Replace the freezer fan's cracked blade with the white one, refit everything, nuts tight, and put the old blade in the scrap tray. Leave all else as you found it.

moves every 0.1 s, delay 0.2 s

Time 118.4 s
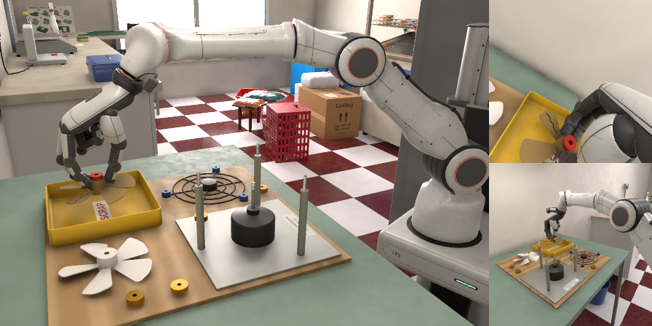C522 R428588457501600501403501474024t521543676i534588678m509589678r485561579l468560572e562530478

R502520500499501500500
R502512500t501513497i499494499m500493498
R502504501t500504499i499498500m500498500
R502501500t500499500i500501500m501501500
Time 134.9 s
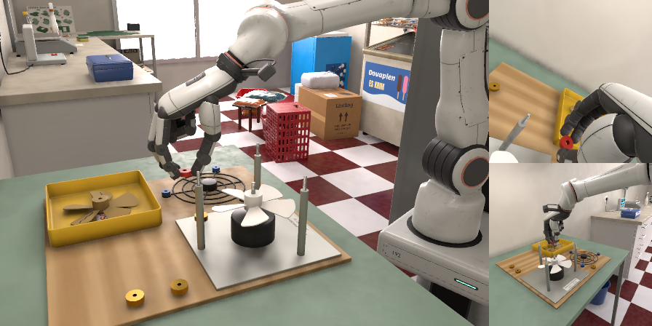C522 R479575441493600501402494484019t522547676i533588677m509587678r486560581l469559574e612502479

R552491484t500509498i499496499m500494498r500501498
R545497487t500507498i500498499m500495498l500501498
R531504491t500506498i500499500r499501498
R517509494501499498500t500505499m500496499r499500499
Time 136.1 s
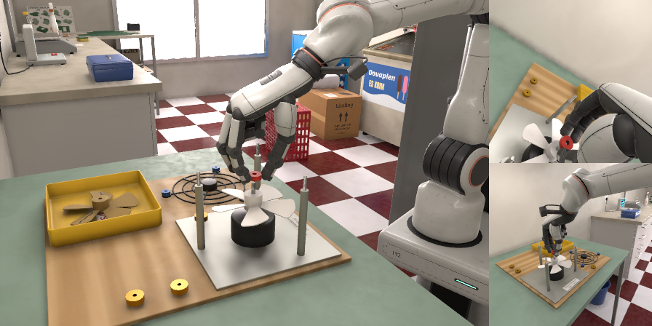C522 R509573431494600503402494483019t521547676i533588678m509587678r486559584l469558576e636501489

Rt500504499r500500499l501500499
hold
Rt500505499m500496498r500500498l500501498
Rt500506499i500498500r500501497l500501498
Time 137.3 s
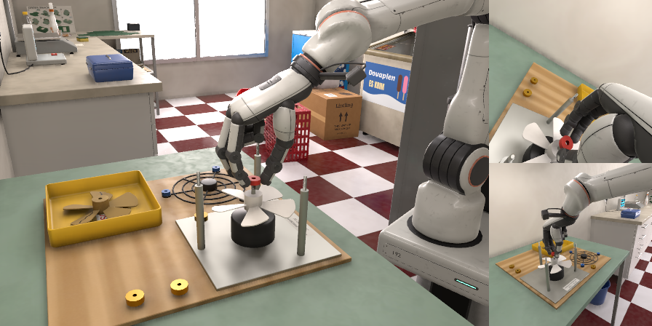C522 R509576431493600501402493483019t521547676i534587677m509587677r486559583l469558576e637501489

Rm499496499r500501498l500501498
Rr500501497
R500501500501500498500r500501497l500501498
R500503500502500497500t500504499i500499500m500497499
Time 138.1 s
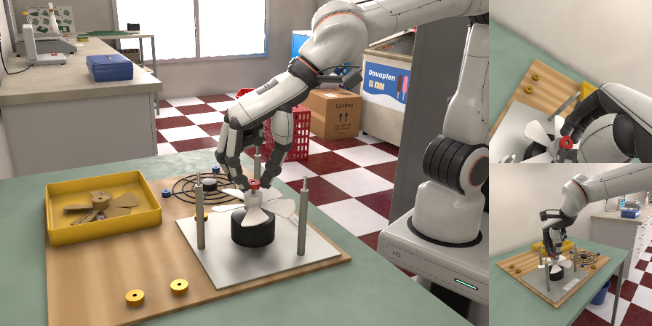C522 R509578432496600503401496484019t522547677i533587678m509587678r486560583l469558575e635501488

R500504501t500501500i500501500m500499500r500500499l500500499
R500502501t501500500m500501500r500501498l500501498
R501502501500500499500t500499500i499502500m500502501
Rt500498500i500502500m500503501
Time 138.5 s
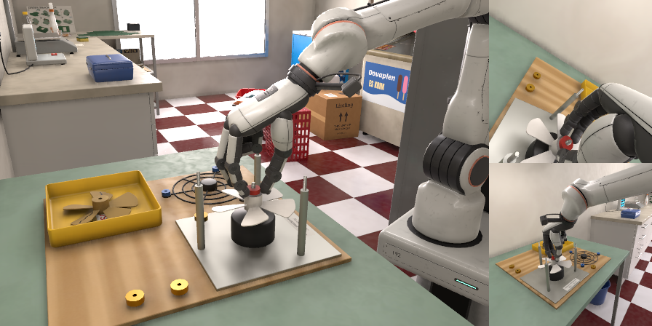C522 R509580431496600503401496483020t522546677i534588678m509586677r486559584l469557576e635501488

Rm500503501
Ri500499500m500503501
Ri500499500m500504501
R500501500t500498500i500501500m500506501
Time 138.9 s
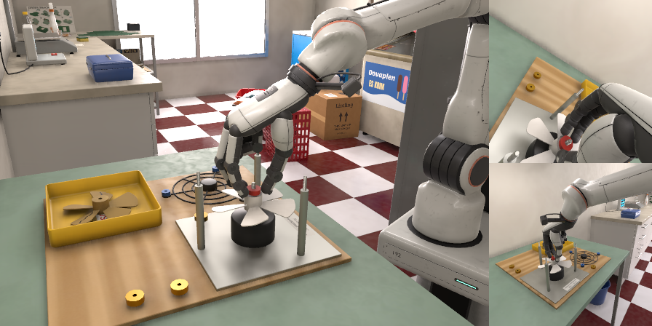C522 R509580431496600503401497483023t522544677i533590678m509587677r486560583l469558575e634501487

R500495500t500495500i500504500m500508502r500498504l500499502
R500488501t500497500i500503500m500505501r500497505
R497480503500498500500m501500500r500497505l501497505
R491479505500496500500m500498500r500498504l501498505
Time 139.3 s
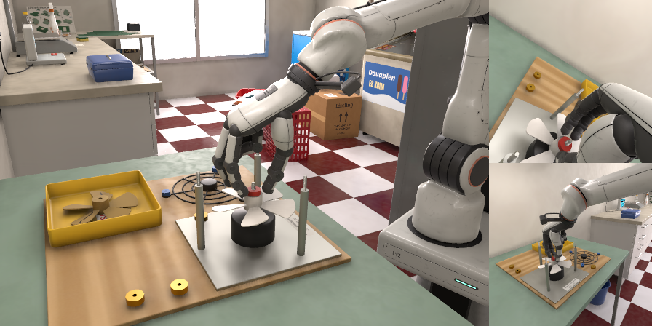C522 R509579431496600503401497483030t522541677i533591678m509594678r486558585l469558576e634501487

R479488511499493499500r500500503l501498504
R468499518500491499500m500499500r500500503l501500503
R461510522500489499500r500500503l501500502
R460517522499488499500r500500502l500500502
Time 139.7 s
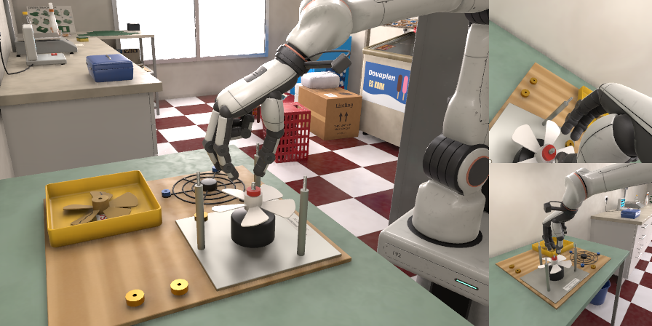C522 R503573435497600502403498476030t522541677i533592678m509593678r486556590l470555582e633501486

R465525519499487499500r500501502l500500502
R473530515499488499500
R482535511500489500500
R489536508500490500500
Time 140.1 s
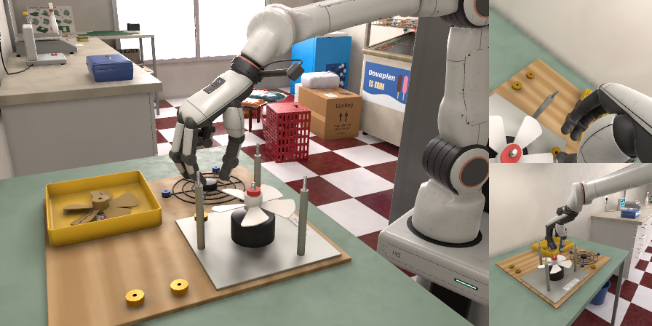C522 R487581443500600501409500458030t522541677i533592678m509593678r486557593l470555584e618501482

R495530504499491500500
R498519501499493500500
R501508500
R501502500500499501500
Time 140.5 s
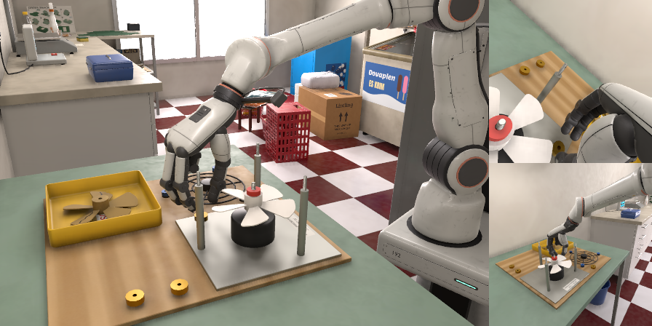C522 R482595446501600501417501445030t522541677i533592678m509593678r486557594l470555585e607503481

hold
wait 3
R502500500
hold
hold
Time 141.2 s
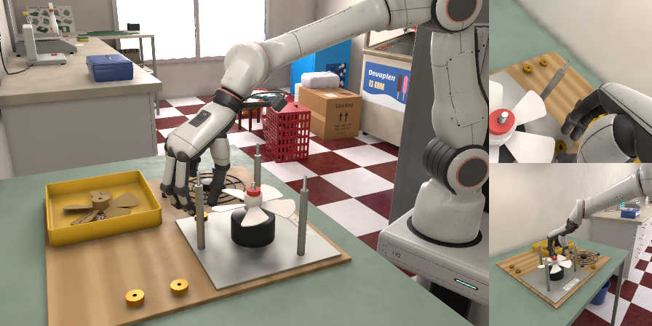C522 R482596446500600501418500443030t522541677i533592678m509593678r486557594l470555585e606504481

hold
R501505501
R501510501
R501513500
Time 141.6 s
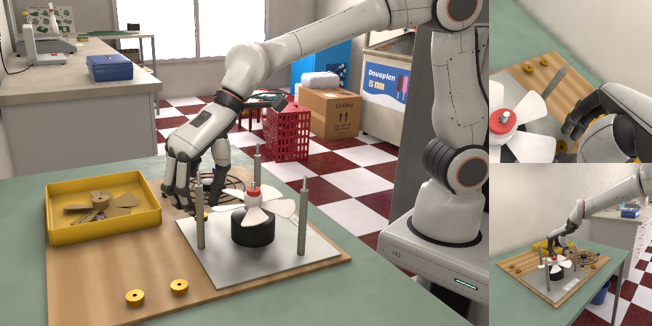C522 R483596446500600500418500443030t522541677i533592678m509593678r486557594l470555585e606504481

R500511500t500503500i501499501m500497500
R501507500t500506500i501496501m500494500
R501502500i500495500
R501500500t500502499i500498499m500499499
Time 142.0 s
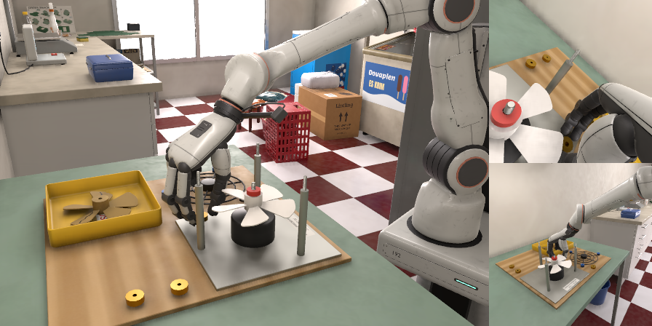C522 R483602446500600501418501443028t522542677i534592678m509591678r486557594l470555585e605504481

Rt501516495i499492497m499493497r500500498l500501498
Rt502522493i498490497m499490496r500500496l501501496
R500498500499500500500t502528490i498486496m499486494r500500496
R501492500t503531488i497485495m500485493r500500496l501501496
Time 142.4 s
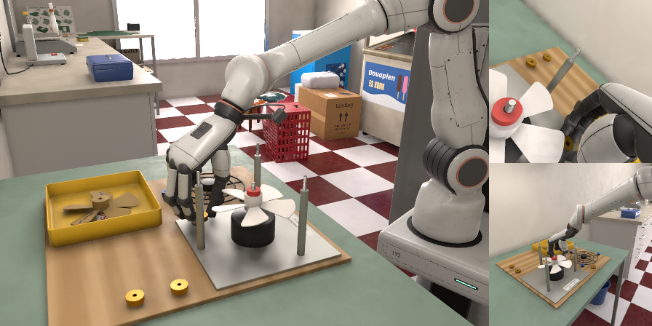C522 R483602446500600501418501443018t522547676i534586677m509587677r486557593l470556584e605504481

R501484500500499500500t502530489r500500496l501501496
R504471499500493500500t502527490m500486494r499500496
R507461497500487500500t501526491i498487496r499501496l500501497
R513457493500482500500t501524492i498488496m499488495r500501496l500501497
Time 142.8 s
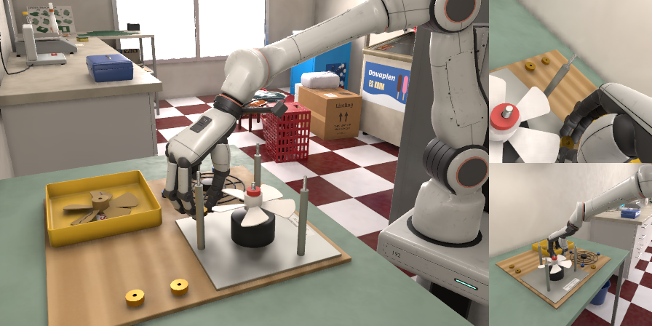C522 R483598446500600500419500442016t522549676i534586677m509586677r486557587l470557578e605504481

R521460489500478499500t501522492i498489496m499489495r500501496l500501497
R531464484500474499500t501520494i498490497m499490496r500501496l500501497
R537470481500473499500t500518494i498491497
R540477479499475499500r499502498l500501498
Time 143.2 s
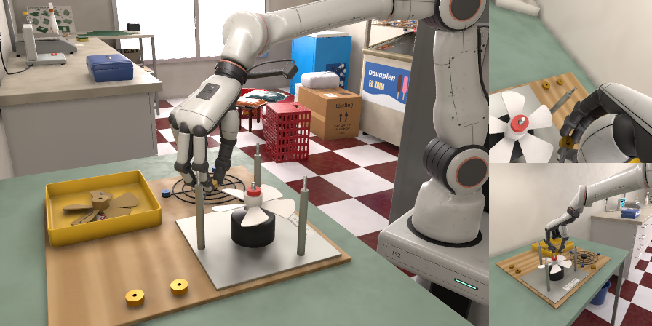C522 R492579441500600501443500418016t522549676i534586677m508586677r486558582l470558574e609503482

R539482479499476499500t500517494m500491496
R529491485500480498500t500516495r499502499
R517499491500485498500
R508502496499491498500
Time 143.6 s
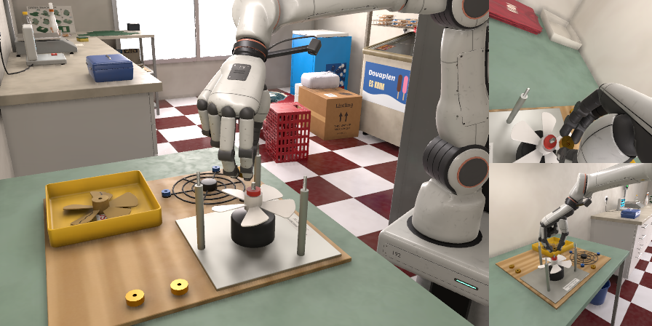C522 R506571433499600500471500404016t522548676i534586677m508586677r486560580l469559572e613502482

Rt500518494r500501499
hold
R500500500500500499500
hold
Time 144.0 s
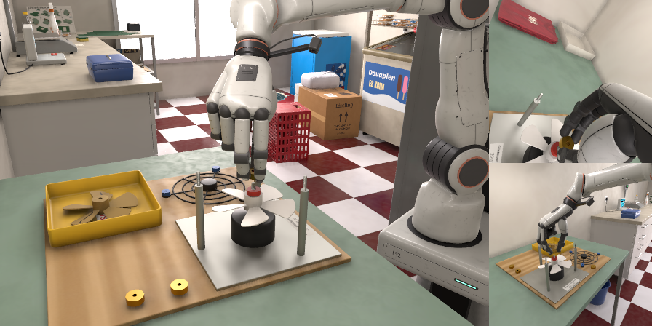C522 R509572432500600500482500402016t521548676i534586677m508586677r485561579l469559572e612502481

hold
R501502501
R501505501
R500506500
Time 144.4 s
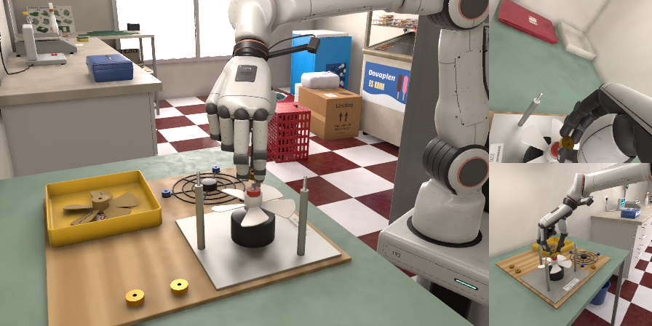C522 R508572432501600500482500402016t521548676i534586677m508586677r486561579l469559572e611502481

R500505500
hold
hold
R501499500
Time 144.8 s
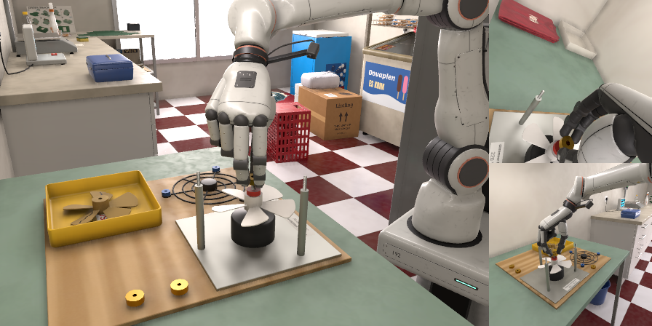C522 R508574432501600500482500402016t521548676i534586677m508586677r486561579l469559572e611502481

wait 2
R501501501
R501502501
R501503500
R500503500t500513496i499493498m500493497
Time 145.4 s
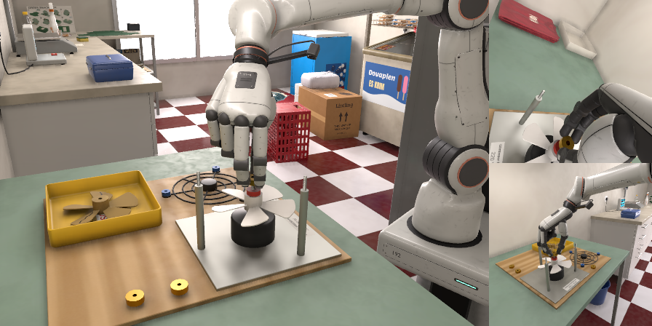C522 R508575432501600500482500402016t521548676i534586677m508586677r486561579l469559572e611502481

Rt500504499i500498499m500498499
R501501500t500499500i500501500m500501500
R501500500i500502500m500502500
Rt500499500i500502500m500502500
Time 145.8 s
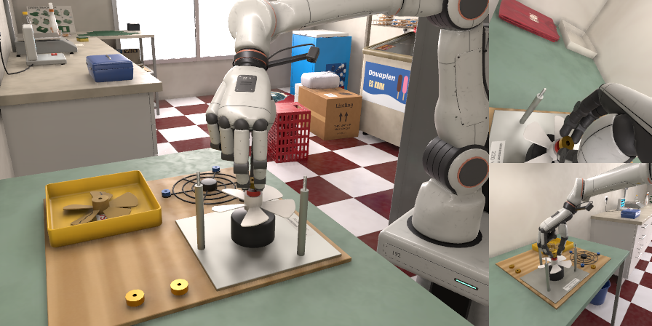C522 R508576432501600500482500402017t521547676i534585677m508586677r486561579l469559572e611502481

Rt500499500i500503500m500503500
R499500500t500498500i500503500m500503500
R493500497t500498499
R490500494
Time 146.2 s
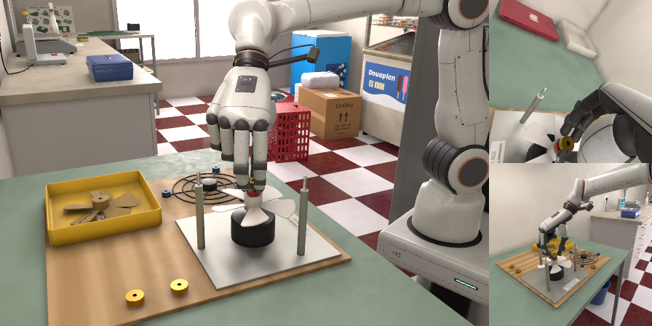C522 R508576432501600500482500402023t521545676i534589677m508590677r486561579l469559572e611502481

R503499493
R519499491500500500500m500499500r501500500l499500500
R521499482t501505499
R511499472t502508499
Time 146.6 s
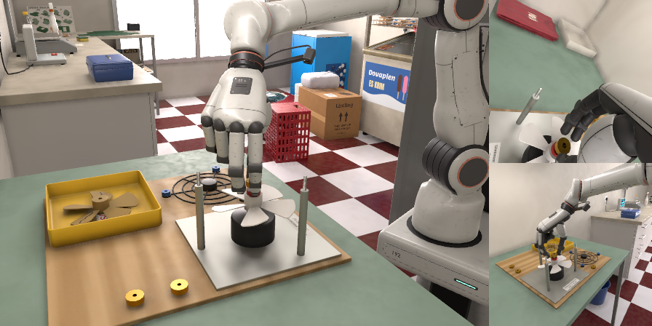C522 R508577430501600500482500402031t520538676i534590677m508591677r486561579l469559572e609503481

R493499473t501510499
R478499483t499510499r499500500l501500500
R473500501t497506499
R478500516t499499500m500501500r499499502l502498503
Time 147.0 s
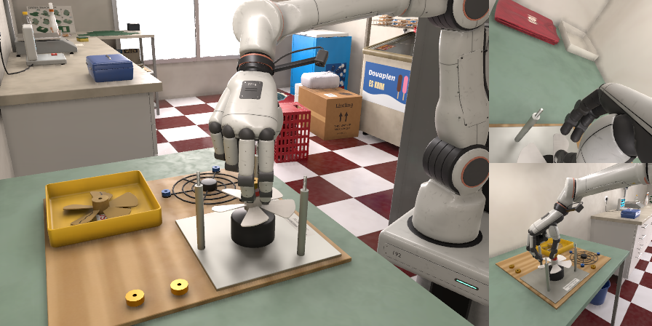C522 R509576420501600501482501402025t524544676i534590677m508590677r487561579l468559572e611503480

R494499526t499495501i500501501r500495505l501499504
R510500527t500493502m501501501r500498508l502496505
R524500516t501491502r500499506l501497504
R530500501t505491502r500501505l501498503
